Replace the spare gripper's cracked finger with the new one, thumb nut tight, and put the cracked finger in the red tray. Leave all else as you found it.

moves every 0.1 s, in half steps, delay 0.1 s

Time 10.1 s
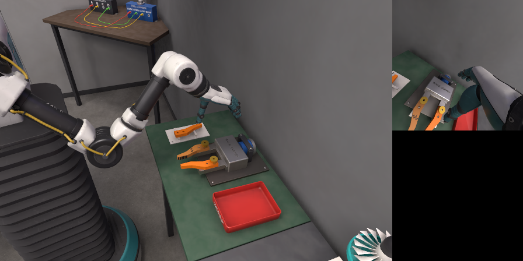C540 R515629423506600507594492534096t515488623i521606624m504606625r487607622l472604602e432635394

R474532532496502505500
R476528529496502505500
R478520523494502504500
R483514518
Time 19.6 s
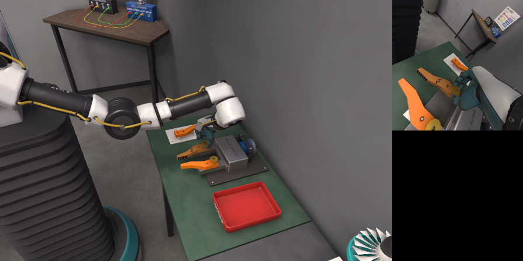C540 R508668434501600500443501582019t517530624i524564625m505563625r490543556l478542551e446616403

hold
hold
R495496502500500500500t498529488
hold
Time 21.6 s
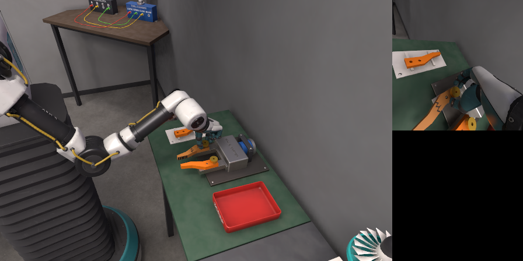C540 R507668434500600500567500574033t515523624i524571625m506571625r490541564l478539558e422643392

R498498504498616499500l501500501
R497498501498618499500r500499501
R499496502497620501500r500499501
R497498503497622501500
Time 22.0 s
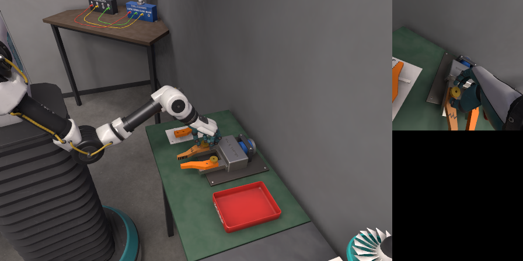C540 R507668434500600502600500501033t515523624i524571625m506571625r490541565l479539559e412647407

R498496504496624500500
R498498504496622500500
R498496504497620501500
R497494501497612501500
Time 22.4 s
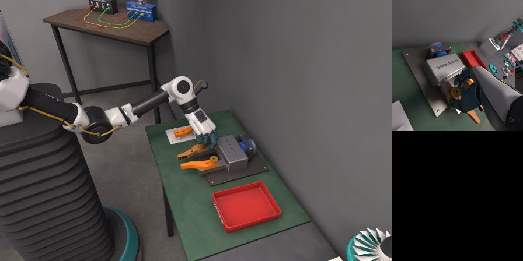C540 R507668434500600501573500432033t515523624i524571625m506571625r490540566l479539559e416639422

R496492500497604501500
R496494500499588502500
R496494500500568500500
R497494501500554500500
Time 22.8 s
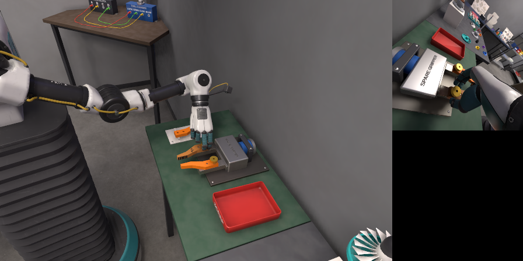C540 R507668434500600500510500400033t515523624i524571625m506571625r490540566l479539559e430622429

R497494501500546500500
R496494498500532500500
hold
R496496500
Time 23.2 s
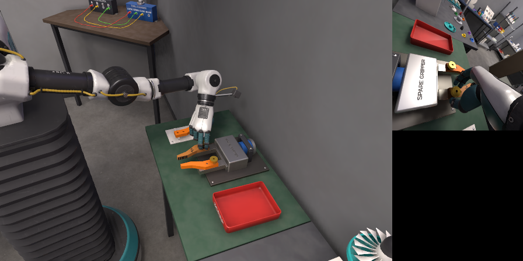C540 R508668434500600500476500403033t515523624i524571625m506571625r490540566l479539559e439608431

hold
hold
hold
R496496500500498500500t500504500i500495500m500496500
R496496500500494500500
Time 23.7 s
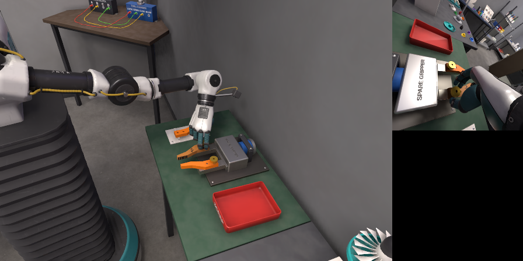C540 R507668434500600500476500403033t515523624i524571625m506570625r490540566l479539559e439607431

R496496500500492500500t500504500i500495500m500496500
R496496500500492500500t500504500i500495500m500496500
R497496501500494500500i500495500m500495500
R497496501500488500500t500502499i499498499m500499499
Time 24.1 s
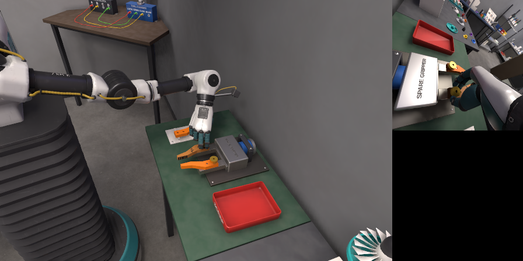C540 R507668434500600500481500402023t515527624i524565626m506566625r490540566l479539559e438610431

R498496504500468500500t501509497i499496498m500497498r500500498l500500499
R497498503500446500500t501515495i499493497m500494497r500500497l500500497
R496496500500426500500t501516496i499491498m500493498r500500497
R496496500500412500500t500514496m500492497r500500497l501500497
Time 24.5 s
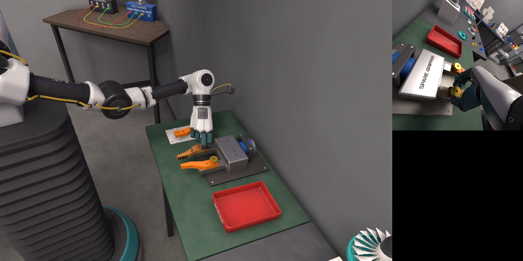C540 R507668434500600500508500400021t516529623i524565625m506566625r490540563l479539557e432619429

R496496500500400500500r500500497
R497496501501388498500r500500497l501501498
R497496501501382498500r500500497l500500498
R498496499500380500500
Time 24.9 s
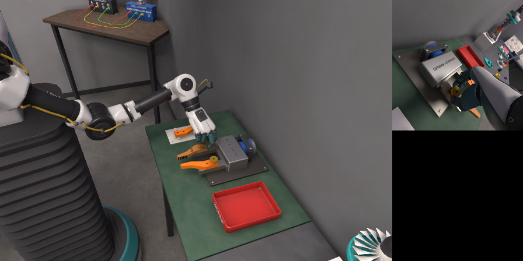C540 R507668434500600501572501431020t516529624i524564625m506565625r490540560l479540555e418636424

R498496499500382500500r500501497l500500498
R498496499501380498500
R498496499501380498500
R500496500500382500500m500494498r500501499l500501499
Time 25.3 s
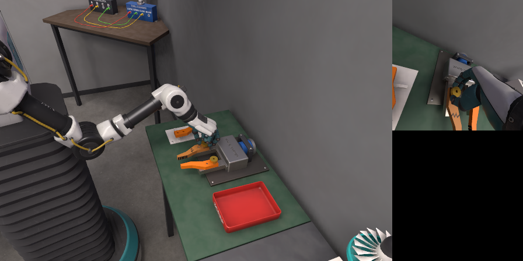C540 R507668434499600500600501497020t516529624i524563625m506565625r490541557l479540552e411646411

R500496500502384501500
R500496500502382501500
R500496500502380501500t499515496r499501499l500501499
R500496500501380503500
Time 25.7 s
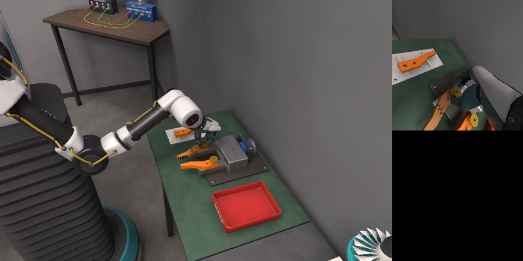C540 R507668434501600499562500579020t516529624i524563625m506565625r490542556l478541551e420644394

R500496500501382503500
R501496503501392503500
R499496502501402503500
R499496502501416503500
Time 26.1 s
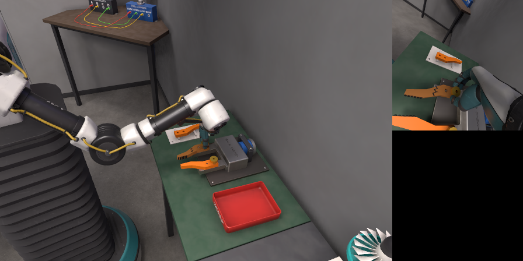C540 R507668434501600499487501599021t516528624i524563625m506564624r490542556l478542551e435632393

R499496502501430503500
R499496502501442503500
R497496501499454502500
R497494503500472500500
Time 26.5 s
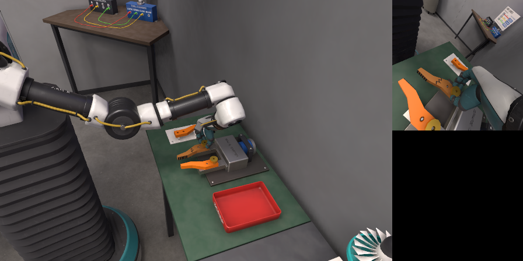C540 R507668434500600500443500582020t517529624i524564626m506564624r490542556l478542551e446616403

hold
Rt497515495r500501500
hold
R497496503499502502500t498510497i499495498m500497499
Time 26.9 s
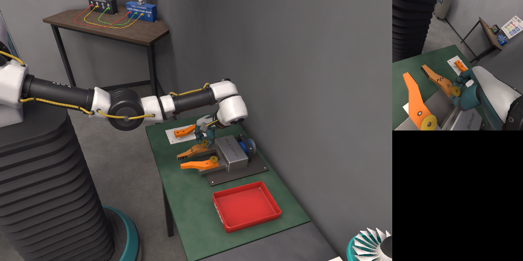C540 R507668434501600500437500577020t517529624i524564626m506564625r490543556l478542551e448611406

R497496503499504502500t500502500i500499500m500499500r500499500
R497496503499512502500t500498500i500501500m500501500
R497496501500532500500t500497500i500503500m500503500
R496496500500550500500t500496500i500505500m500505500
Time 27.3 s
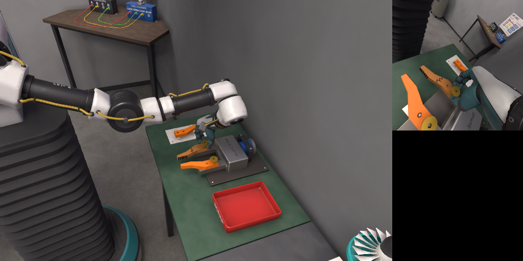C540 R508668434500600500441500581024t517526624i525566626m506565625r490542556l478542551e448612405

R494496499500562500500m500503500
R494494499500576500500i500504500m500502500r500499502l500499501
R496496500500588500500t499499500i499502500m500501500r500499506l501498505
R497496501502602501500r500499505l500499504
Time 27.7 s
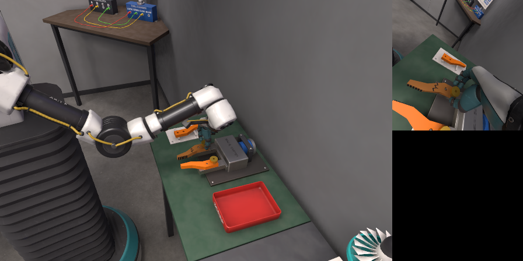C540 R507668434500600499485501599032t517524624i525571626m506569625r490541557l478541551e439627396

R497496503502614501500m500501500
R497496503500620500500r500500502l501499504
R497496503499620497500t499500500r500500502l501499504
R498496504499620497500r500500502l501499504
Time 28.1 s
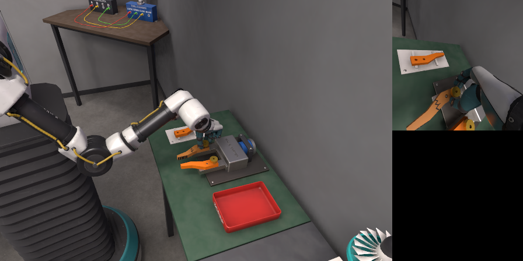C540 R507668434499600500560500580033t516523624i524571626m506570625r490541562l479539557e424642391

R498498504498618499500r500500502
R499498502498616499500r500500502l500500501
R497498501498618499500r500500502
R497496501498622499500
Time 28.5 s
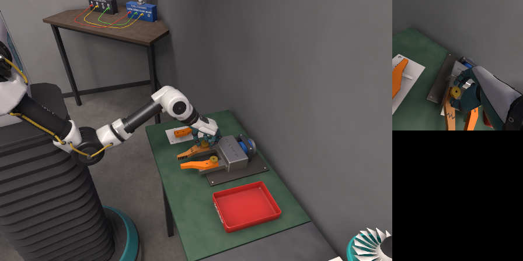C540 R507668434500600501600500510033t515523624i524571626m506570625r490541565l479539560e413647405

R498496504497622501500
R498496504497622501500
R498496504497622501500
R497496503497616501500
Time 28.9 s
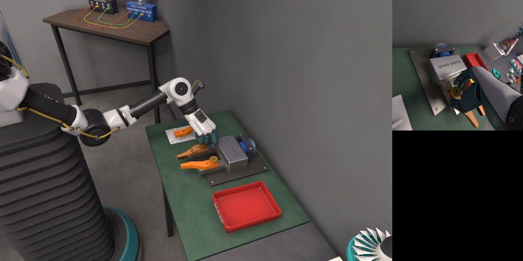C540 R507668434501600502573501432033t515523624i524571626m506570625r490540566l479539560e415640420

R497494503497606503500
R496494500497596501500
R496492498497578501500
R496494500500564500500
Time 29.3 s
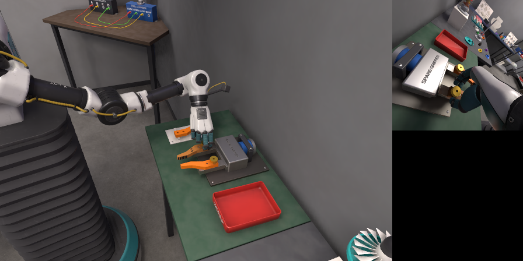C540 R507668434500600500516500401033t515523624i524571626m506570625r490540566l479539560e429624428

R497494501500554500500
R496494498500536500500
hold
hold
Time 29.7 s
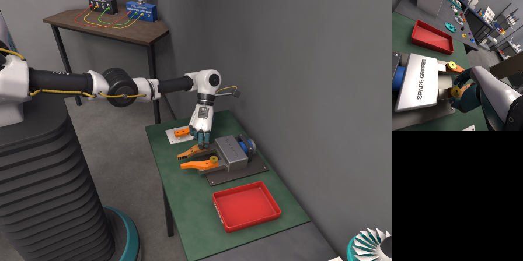C540 R507668434500600500477500403033t515523624i524571626m506570625r490540566l479539560e438609431

R497496503500500500500
hold
hold
R496496500500496500500t500503500i500495499m500497500
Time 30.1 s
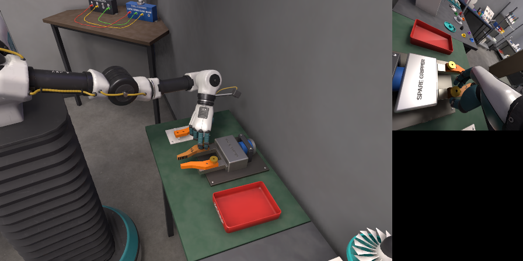C540 R507668434500600500477500403033t515523624i524571626m506570625r490540566l479539560e439607431

R496496500500494500500t500504500i500494499m500496500
R496496500500492500500t500504500i500495500m500496500
R496496498500492500500t500504500i500496500m500496500
R496496500500492500500t500503500i500501500m500501500
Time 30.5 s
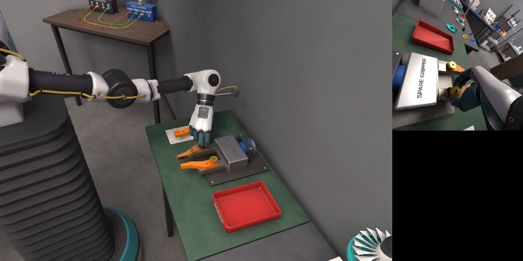C540 R507668434500600500481500402025t515527624i524566625m506567625r490540566l479539560e438610431

R497496501500490500500t500499500i500499500m500501500
R497498501500468500500t500506498i499497499m500497499r500500499l500500499
R497496501500444500500t501512497i499493498m500493498r500500497l501500497
R496498500500424500500t501516495i499491497m500491497
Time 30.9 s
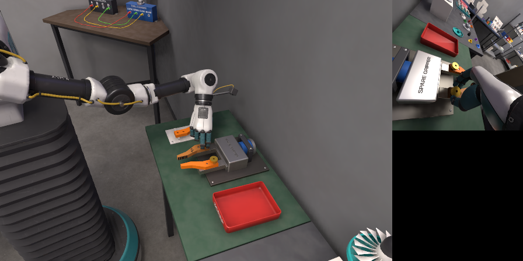C540 R507668434500600500497500400022t516529624i524565625m506566625r490540565l478539559e435615430

R496496500501408498500i499492498r500500497l501501497
R496496500501398498500i499492498r500500497l501501497
R497496501500388500500
R497496501498384499500t500514496r500500497l500500498
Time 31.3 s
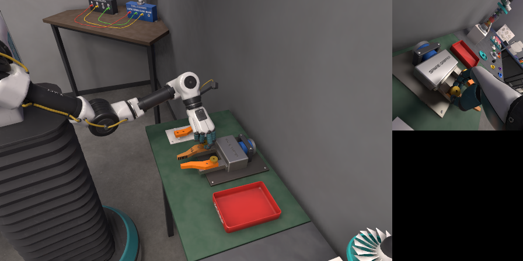C540 R507668434500600501551501414021t516530624i524565625m507566625r490540561l479540556e421634425

R498496499501382498500l500500498
R498496499501380498500r500501497l500500498
R498496499500380500500
R500498500500380500500l500501499
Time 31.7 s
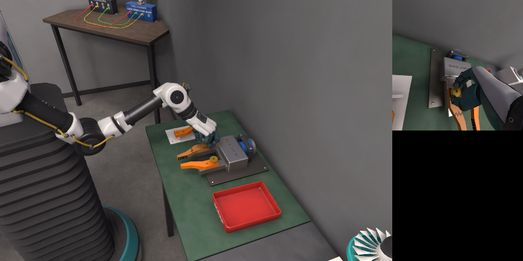C540 R507668434500600500599500489021t516529624i524564625m507565625r490541558l479540553e411645414

R500498500500384500500
R499496502502384501500t500515495r499501499l500501499
R499496502502384501500
R500496500502380501500
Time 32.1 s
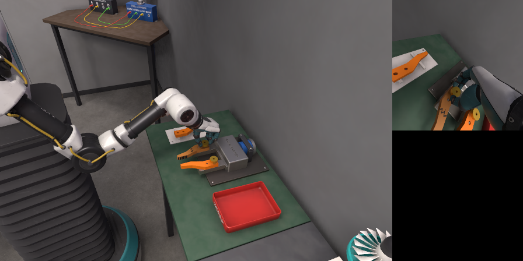C540 R507668434500600499575501566021t516529624i524564625m507565625r490542557l478541552e417646397

R500496500501380503500
R500496500501384503500
R499496502501392503500
R499496502501400503500
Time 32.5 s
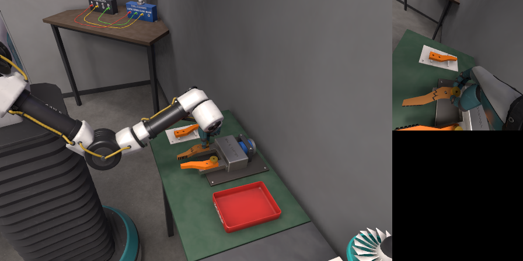C540 R507668434501600499512501599021t516529624i524564625m507565624r490542556l478541551e432635391

R499496502501416503500t498516495m499494498r500501499l500501499
R497496501501432503500
R497496501501442503500
R497494501499458502500
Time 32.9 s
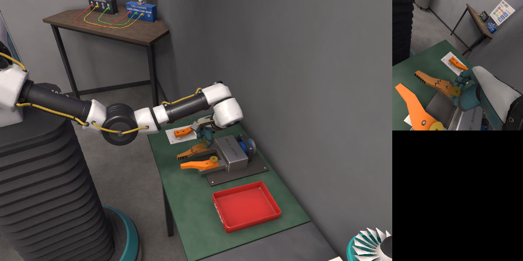C540 R507668434501600500450500586020t516529624i524564625m506565624r490543556l478542551e444620401

R497494503499478502500
hold
hold
Rt498514496i499493498
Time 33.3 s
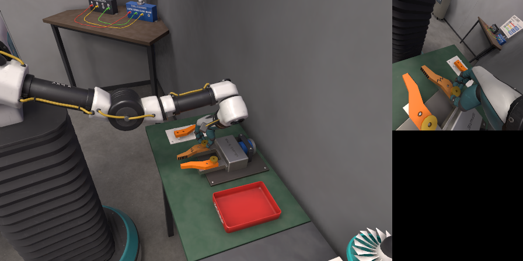C540 R507668434500600500437500578020t516529623i524564625m506565624r490543556l478542551e448611406

R497496503500504500500t499507498i499497499m500497499
R497496503500510500500t500499500i500501500m500501500
R497496503500528500500t500498500i500502500m500503500
R497496501499548502500t500497500i500504500m500504500
R494496499499564502500
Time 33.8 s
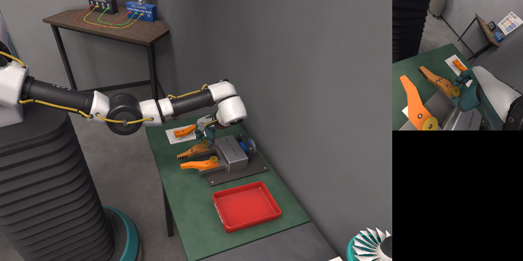C540 R508668434501600500444500583024t517527624i524566625m506566624r490543556l478542551e446615403

R494496499500578500500
R494496499500590500500
R496496500500602500500
R497496501500612500500t499499500i500501500m500501500r500499502l500499501
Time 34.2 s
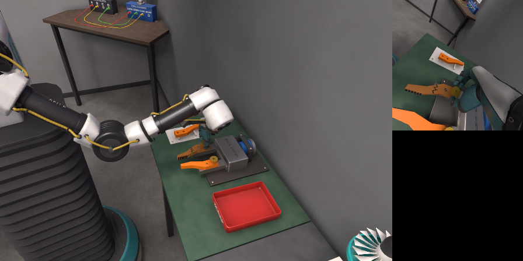C540 R507668434500600499494501600029t516525624i524569625m506569625r490543556l478542551e436632393

R497496503500618500500r500498506l501498505
R498496504501618498500t499498501m500501501r500500505l500498504
R498496504499618497500m500501501r500499503l501498504
R498498504498618499500i500501500r500500502l501498503
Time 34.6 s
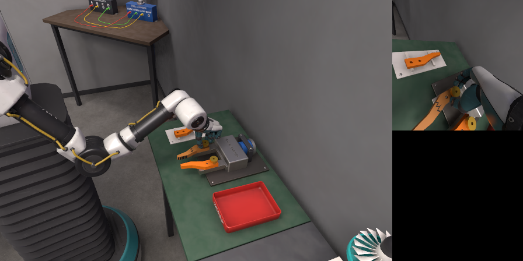C540 R507668434499600500568500574031t516524624i524570625m506570625r490541560l478540554e421644393

R497496503498618499500r500500502l501499503
R497498501497618501500r500500502
R499496502497618501500r500500502
R498496504496620500500r500500502l500500501
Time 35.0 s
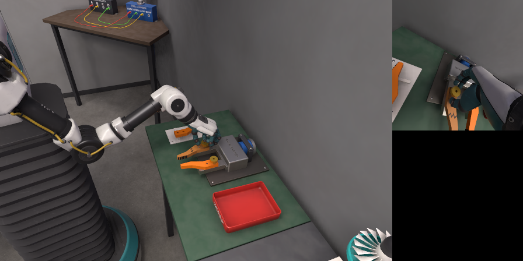C540 R507668434500600501600500500033t515523625i524571625m506570626r490541563l479538558e411646409

R498498504496622500500r500500502
R498496504497622501500l500501501
R497494501497616501500r500499501
R497494503497608501500
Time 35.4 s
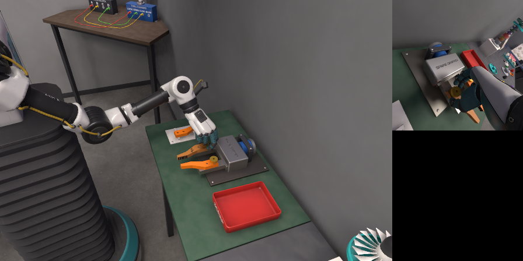C540 R507668434500600501573501432033t515523625i524571625m506570626r490541565l478538559e418637423

R496494500497598501500
R497492501497582501500
R497494501500566500500
R496494500500552500500
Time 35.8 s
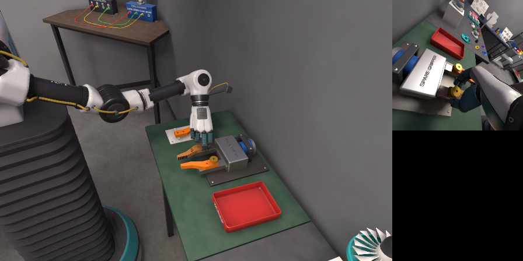C540 R507668434500600500509500400033t515523625i524571625m506570626r490540566l478539559e432620429

R495494497500530500500
hold
hold
hold
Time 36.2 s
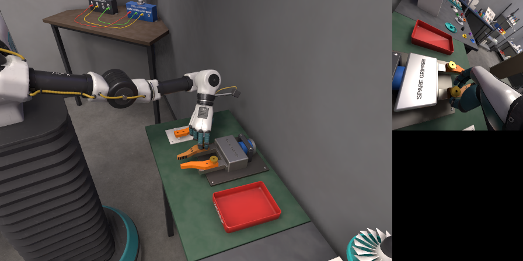C540 R507668434500600500479500402033t515523625i524571625m506570626r490540566l478539559e438610431

R497496501500496500500t500506500i500496501m500495500
R497496501500494500500
R496496500500492500500t500505500i500495500m500494500
R496496500500492500500i500493500m500494500
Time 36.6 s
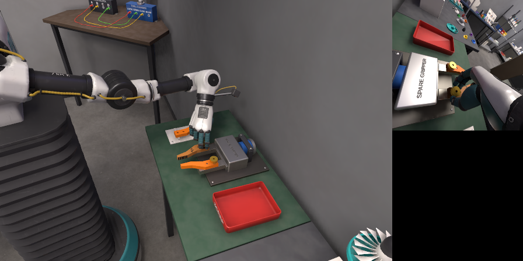C540 R507668434500600500482500402025t515527625i524567626m506566626r490540566l478539559e437610431

R496496500500492500500t499500500i500493500m500499500
R497496501500488500500t500504499i499498499m500498499
R497498503500466500500t500512497i499497498m500495497r500500498l501500499
R497498503500440500500t501515496i499495498m500494497r500500497l501500497
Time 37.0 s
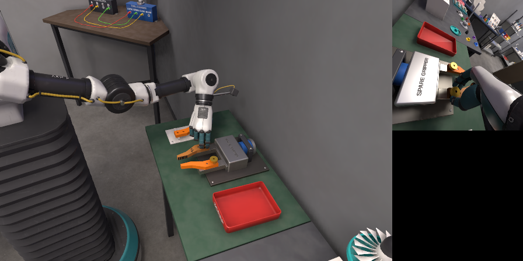C540 R507668434500600500490500401022t515528625i524565626m506565626r490540566l478539559e436614430

R497496501500418500500i499494498m500493497r500500497
R497496501501402498500t500514496i498492498m500492497r500500497l501500497
R497496501501392498500t500515496r500500497
R497496501500386500500t501516495i499491498m500491497r500500497l500500498
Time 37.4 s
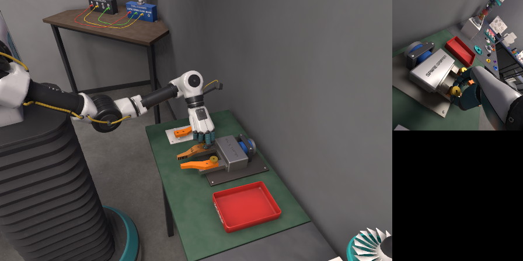C540 R507668434500600501548501412020t516530624i524565625m506565625r490540562l479539556e424630426

R498496499498384499500i499491497r500500497l500500498
R498496499499382497500l500500498
R497496501501380498500t500517495r500501497l500501498
R497496501500382500500
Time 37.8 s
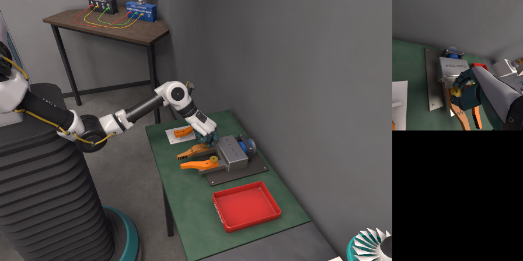C540 R507668434500600500597500476020t516529624i524564625m506564625r490540559l479540553e412643417

R499496502500382500500
R499496502500382500500i499493498r500501499l500501499
R499496502502382501500
R499496502502382501500
